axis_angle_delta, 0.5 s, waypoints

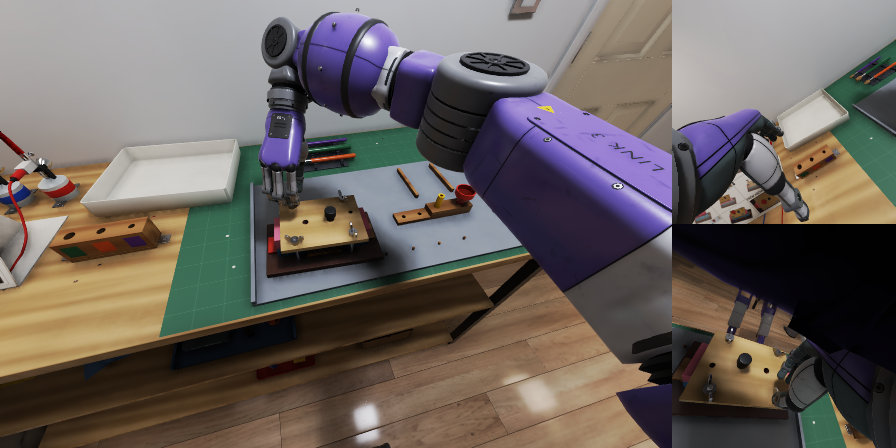R 530 -29 125, 0 0 -100, -90 43 0, 21, tips 15 29 125, 21 65 126, 4 65 125, -13 65 122. L 477 353 328, 0 0 -100, -100 0 0, 96, tips 15 12 123, 21 -106 124, 4 -106 125, -13 -107 122. Base. Head -14 48. Camera 178 -19 419, 65 -16 -74, -24 -97 0

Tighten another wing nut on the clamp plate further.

right position: 0.1 -0.1 -2.3; rotation: -0.02 0.01 -1.00 8.6; gripper: 2.1; thumb: 0.0 0.0 0.0; index: 0.0 0.1 0.0; middle: 0.0 0.1 0.0; ring: 0.0 0.0 0.0
left position: 0.0 0.0 0.0
base: 0.0 0.0 0.0
